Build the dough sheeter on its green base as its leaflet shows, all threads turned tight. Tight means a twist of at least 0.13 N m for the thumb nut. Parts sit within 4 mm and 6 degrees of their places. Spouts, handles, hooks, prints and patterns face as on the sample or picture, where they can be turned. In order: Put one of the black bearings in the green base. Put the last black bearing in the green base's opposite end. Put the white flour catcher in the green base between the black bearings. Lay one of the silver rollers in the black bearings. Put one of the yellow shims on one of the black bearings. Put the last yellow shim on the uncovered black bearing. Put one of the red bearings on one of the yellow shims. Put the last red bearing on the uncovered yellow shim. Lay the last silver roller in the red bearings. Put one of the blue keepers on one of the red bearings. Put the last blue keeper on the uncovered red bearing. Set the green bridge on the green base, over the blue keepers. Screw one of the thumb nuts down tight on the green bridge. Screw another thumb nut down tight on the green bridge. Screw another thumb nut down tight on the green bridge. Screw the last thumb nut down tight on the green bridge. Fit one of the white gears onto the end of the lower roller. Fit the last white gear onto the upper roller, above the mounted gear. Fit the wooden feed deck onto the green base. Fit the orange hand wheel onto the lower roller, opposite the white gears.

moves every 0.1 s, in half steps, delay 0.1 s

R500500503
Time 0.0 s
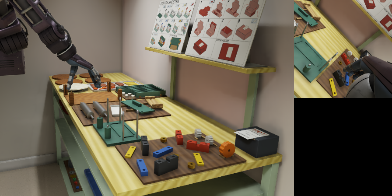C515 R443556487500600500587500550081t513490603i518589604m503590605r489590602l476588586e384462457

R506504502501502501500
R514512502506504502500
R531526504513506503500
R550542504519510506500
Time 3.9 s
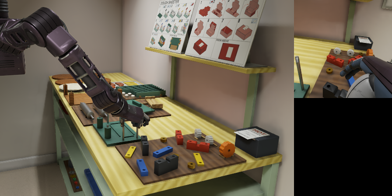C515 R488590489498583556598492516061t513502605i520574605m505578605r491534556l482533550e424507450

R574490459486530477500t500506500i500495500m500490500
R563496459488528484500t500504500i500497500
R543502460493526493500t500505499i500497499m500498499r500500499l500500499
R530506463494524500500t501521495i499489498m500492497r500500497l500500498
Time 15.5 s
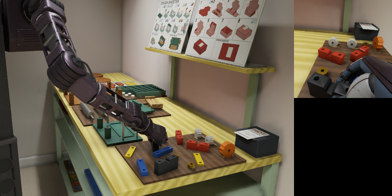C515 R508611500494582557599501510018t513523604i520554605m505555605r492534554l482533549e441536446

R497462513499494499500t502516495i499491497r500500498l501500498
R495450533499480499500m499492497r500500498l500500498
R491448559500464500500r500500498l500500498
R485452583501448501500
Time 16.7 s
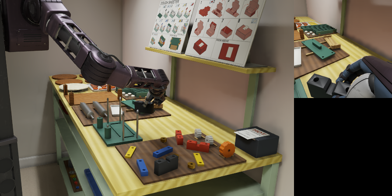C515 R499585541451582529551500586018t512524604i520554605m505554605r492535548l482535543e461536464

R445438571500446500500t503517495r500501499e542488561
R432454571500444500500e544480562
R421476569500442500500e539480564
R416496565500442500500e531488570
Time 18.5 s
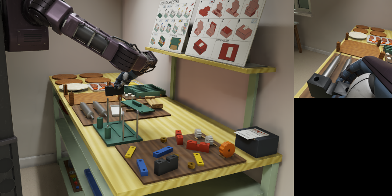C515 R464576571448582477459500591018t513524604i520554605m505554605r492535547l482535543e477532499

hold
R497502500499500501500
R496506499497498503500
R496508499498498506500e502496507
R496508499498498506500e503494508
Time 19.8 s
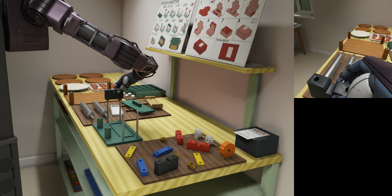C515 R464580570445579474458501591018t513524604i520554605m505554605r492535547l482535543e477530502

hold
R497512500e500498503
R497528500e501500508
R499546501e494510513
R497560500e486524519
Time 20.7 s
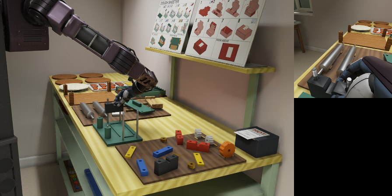C515 R464598570444578474458500591018t514524604i520554605m505554605r492535547l482535543e474536508

R497552500e478522531
R497538500i498491497m500493498r499501500e485516526
R497524500
R497516500
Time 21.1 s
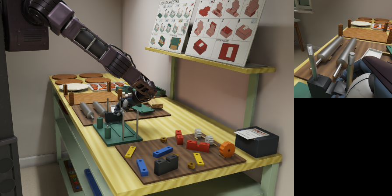C515 R464609570444579474458500591018t514524604i520554605m505554605r491536547l482535543e469541515

hold
hold
hold
R497500500t500509498i499495499m500497499
Rt500499500i500499500m500499500
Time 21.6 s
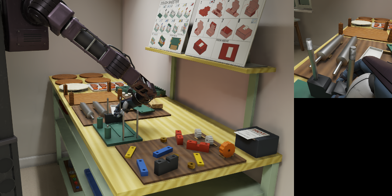C515 R464610570444579474458500591018t514524604i519554605m505554605r491536547l482535543e468542516

Rt500498500i500502500m500502500
Rt500496500i500504500m500504500
Rt500492500i500509500m500510500r500500501l500500501
Rt499493500r500500503l500499503
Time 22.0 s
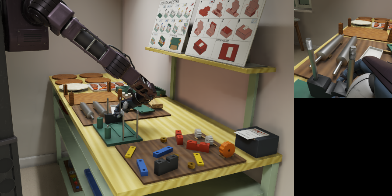C515 R464610570444579474458500591024t514520605i519557605m505557605r491536547l482535543e468542516

Rt499496500m500505500r500499503
Rr500498505l501498503
Rr500499503l501499503
Rr500501503
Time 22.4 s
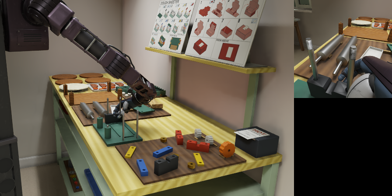C515 R464610570444579474458500591037t513514605i520564605m505564605r491534552l482533547e468542516

Rr500500502
Rl500500502
Re491510498
R497492500r500500501
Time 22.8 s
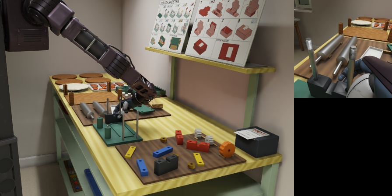C515 R464610570444579474458500591037t513515605i520564605m505564605r491534554l482533549e468542516

R497478500r500500501
R500456500
R499428501r500499501
R499404499
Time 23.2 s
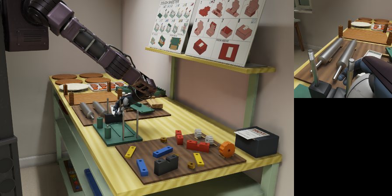C515 R464604570444579474458501591037t513515605i520564605m505564605r491534555l482533550e469541513

R500394494501502501500
R506404478501514501500
R519434445503538503500
R532460416504558504500
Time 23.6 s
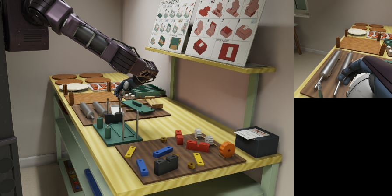C515 R465584568443579479465500594037t513515605i520564605m505564605r491534556l482533550e475534500

R536470401504566504500
R535472400504568504500
R535474403504568504500
R530480417504558504500
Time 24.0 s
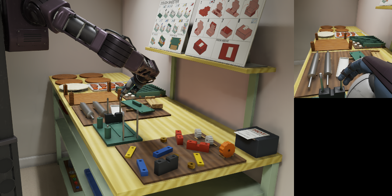C515 R473577548438578511513496599037t513515605i520564605m505564605r491534556l482533550e472523469

R519488448503538503500
R511496475500520500500
R508500485500512500500
R505500486501512501500
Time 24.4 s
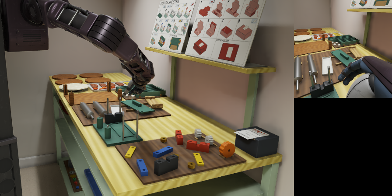C515 R478575538443577528538495593037t513515605i520564605m505564605r491534556l482533550e468510455

R505498486501512501500
R503496484500510500500
R505496486500510500500
R505498486500512500500
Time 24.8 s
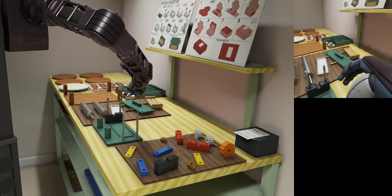C515 R479574535445576533545494589037t513515605i520564605m505564605r491534556l482533550e467506452

R505498486501512501500
R503498484501512501500e492484488
R505498486500512500500e489490485
R503500487500512500500e489500488
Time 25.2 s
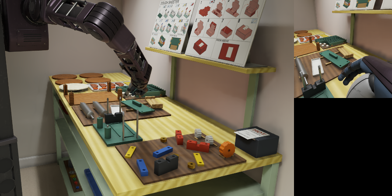C515 R480574531447576539553494585037t513515605i520564605m505564605r491534556l482533550e466502450

R503500484501512501500e486500482
R506500481500514500500e479504479
R506500481500514500500
R506498481500514500500
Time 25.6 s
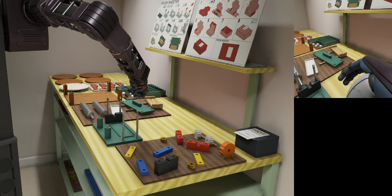C515 R482574528451576543561494579037t513515605i520564605m505564605r491534556l482533550e463502447

R506498481501514501500
R506498481501512501500
R505500483500512500500
R505500483500514500500
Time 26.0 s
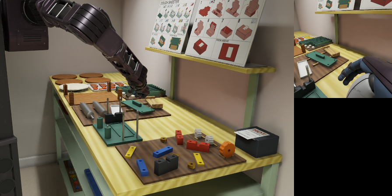C515 R484574524455575548568493573037t513515605i520564605m505564605r491534556l482533550e458504443

R505500483500514500500e468516479
R512500462501526501500e446524468
R524498433504548501500e405538454
R530500412504564501500e379548452
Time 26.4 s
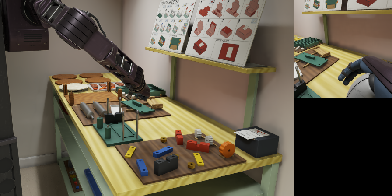C515 R487574517463574556579493561037t513515605i520564605m505564605r491534556l482533550e450507438

R530500406506568502500e379548465
R529502413506564502500e401536479
R529508422503560503500e424524489
R529514427502558504500e438530498
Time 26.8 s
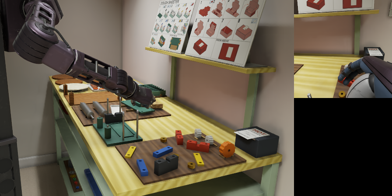C515 R494574498493571570598493518037t513515605i520564605m505564605r491534556l482533550e427515430

R528526429503556503500e426568517
R527538430503554500500
R525552429504556501500
R527562427503558503500
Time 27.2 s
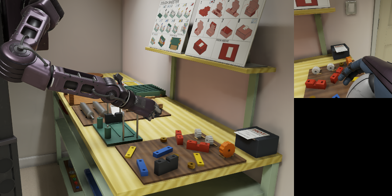C515 R501580482520569569597495477037t513515605i520564605m505564605r491534556l482533550e411529433

R531568426502560504500
R532570427502560504500
R528566432503556503500
R526560437501550501500
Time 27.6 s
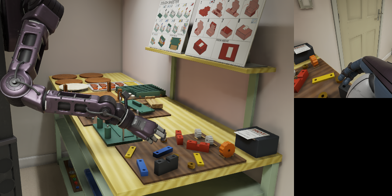C515 R508594466546568557579499439037t513515605i520564605m505564605r491534556l482533550e403552452

R520544453500538503500
R512528471499526501500
R506512487
hold
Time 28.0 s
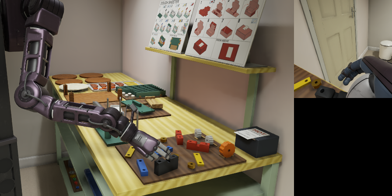C515 R512603456558568545562500421037t513515605i520564605m505564605r491534556l482533550e406562467

R501498501500502500500
hold
hold
hold
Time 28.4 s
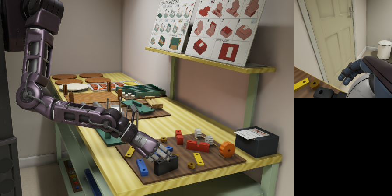C515 R512603456558568545561500421037t513515605i520564605m505564605r491534556l482533550e407563468

hold
R501498501
hold
R501498501
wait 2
R499508504
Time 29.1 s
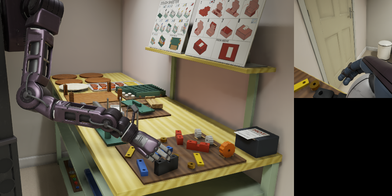C515 R512603456558568545561500421037t513515605i520564605m505564605r491534556l482533550e407563468

R500520506
R500530506
R500534506497500500500
R499530504
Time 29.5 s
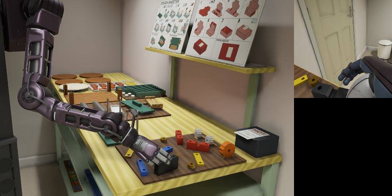C515 R512607456558568545561500421037t513515605i520564605m505564605r491534556l482533550e408563469

R500522503
R499512501
R499504501
hold
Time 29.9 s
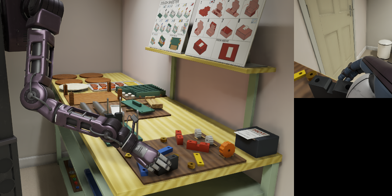C515 R512612456558569544561499421037t513515605i520564605m505564605r491534556l482533550e409563470

hold
Rt500506500i500495500m500495500
hold
Ri500495500m500495500
Rt500505500i500494500m500495500
Rt500505500i500495500m500495500
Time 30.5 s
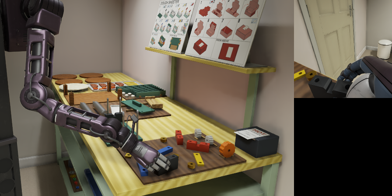C515 R512612456558569544561499421027t513520605i520559605m505559605r491534556l482533550e409563470

Rt500505500i500494500m500495500
Rt500500499i500499500m500494500
Rt500505499i500497499m500498499
Rt501512497i499495498m500496498r500500498l501500498
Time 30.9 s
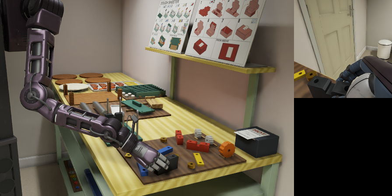C515 R512612456558569544561499421020t513522605i520555606m505554606r491534556l482533550e409563470

Rt502519495i499492498m500495497
R500492503i499492498m500493497r500500497
R500478503i499491498m499492497l501500498
R502460510i499490497r500500498
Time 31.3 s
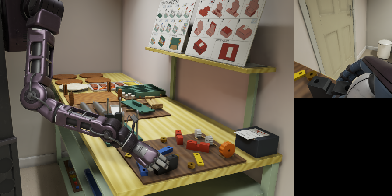C515 R512611456558569544561499421018t513524605i520554606m506555605r491533554l482533548e409563470

R503442521501502499500r500500498l500500498
R504430541501506499500r500500498l500500498
R507426559500512500500
R509426572500514500500t502517494i499491497r500500498l500501498
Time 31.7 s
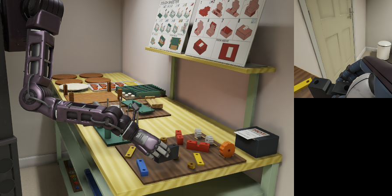C515 R513600460559568543559500420018t513524605i520554606m505554605r492533551l482533546e407565475

R510428576500514500500
R509428575500512500500
R509428575500512500500r500501498l500501499e526508571
R509430575500512500500e526504549
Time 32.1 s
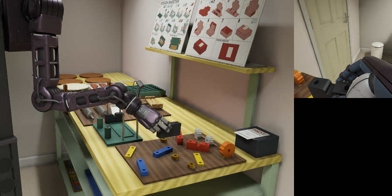C515 R515585475563569537551500414018t513524604i520554605m505554605r492533549l482534544e410570493

R509432572500512500500e528500541
R508444558501510499500e527498524
R505460539501506499500e519498512
R501476523500504500500r500501499l500501499e512500505
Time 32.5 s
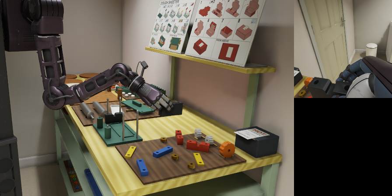C515 R517571489566568531543500410018t513524604i520554605m505554605r492534548l482535543e415570503

hold
hold
hold
hold
hold
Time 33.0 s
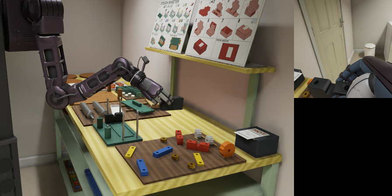C515 R517569492566568530541500409018t513524604i520554605m505554605r492535547l481536543e417570503

R497500503
hold
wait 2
B499504500
B497514500
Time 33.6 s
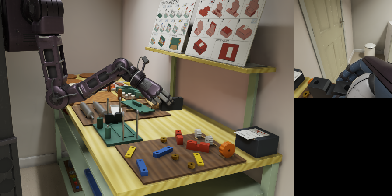C515 R517569492566568530541500409018t513524604i520554605m505554605r492535547l481536543e417570503

B494528500
B492542500
B490552500
B488557499
